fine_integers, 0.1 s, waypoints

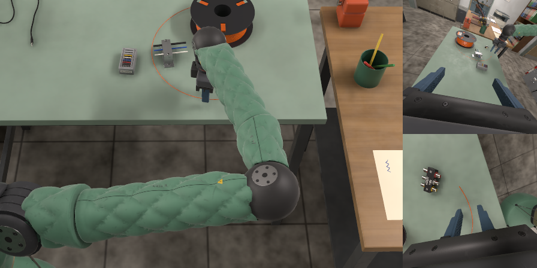R 623 -553 833, 0 0 -100, -100 -2 0, 34. L 789 -2 1026, 10 -89 -45, -98 -17 12, 110. Camera -366 -707 2166, 53 9 -84, 20 -98 2
62267,-55302,83286,22471,-21917,17,3410,78883,-206,102578,17143,-13429,9393,11000

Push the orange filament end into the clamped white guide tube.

62232,-54752,82636,22472,-21912,39,1636,78927,-194,102567,17132,-13427,9406,11000
